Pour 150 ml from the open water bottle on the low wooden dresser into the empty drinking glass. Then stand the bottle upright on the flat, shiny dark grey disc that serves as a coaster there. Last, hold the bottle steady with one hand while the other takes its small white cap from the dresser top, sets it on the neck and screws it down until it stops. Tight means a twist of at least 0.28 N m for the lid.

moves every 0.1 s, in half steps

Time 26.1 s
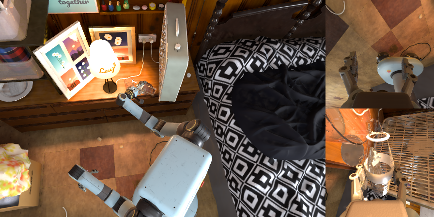C564 R498815444561535571522406527058e529805360 L421857285513599492555500584104e478814247

hold
hold
hold
hold
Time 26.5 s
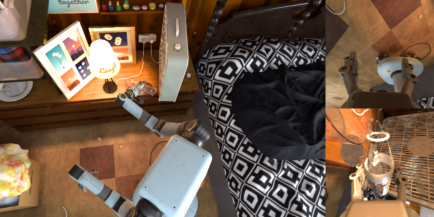C564 R498815444561535571522406527058e529805360 L421857285513599492555500584104e478814247

hold
hold
hold
hold
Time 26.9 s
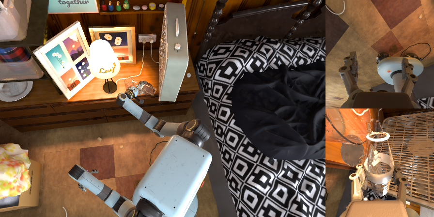C564 R498815444561535571522406527058e529805360 L421857285513599492555500584104e478814247

hold
hold
hold
hold
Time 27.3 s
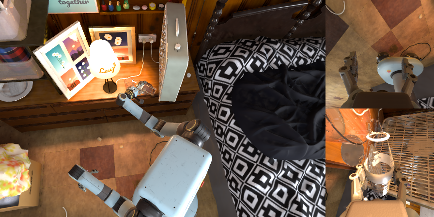C564 R498815444561535571522406527058e529805360 L421857285513599492555500584104e478814247

hold
hold
hold
hold
